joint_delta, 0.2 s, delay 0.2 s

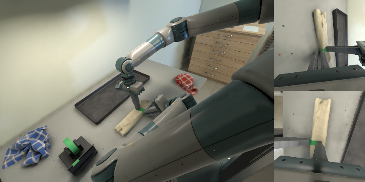R joints 71 -7 -100 66 -91 79 -16, 512 158 807, -24 1 -97, 97 0 -24, 0. L joints 42 40 -101 135 -10 -95 7, 446 158 805, 70 0 -72, 72 0 70, 11. Torso joints 775. Base. Camera 195 531 1378, 48 -56 -67, -79 -61 -5

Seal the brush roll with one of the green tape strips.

R499499499498500500499500 L492500496507490493501501 B500500500
